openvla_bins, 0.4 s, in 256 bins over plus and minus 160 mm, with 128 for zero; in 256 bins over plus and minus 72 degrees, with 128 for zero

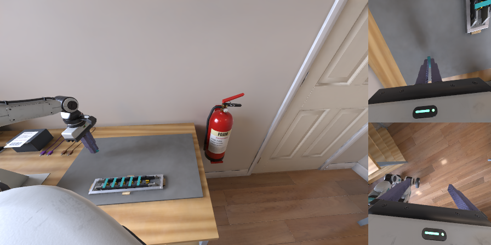R 463 244 119, 0 80 60, 85 32 -42, 128. L -453 136 654, 0 79 61, -4 61 -79, 9. Base. Head 31 37. Camera 560, 0 -80 -60

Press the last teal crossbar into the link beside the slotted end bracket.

128 128 128 128 128 128 255 189 137 97 135 160 150 0 128 128 128 128 128
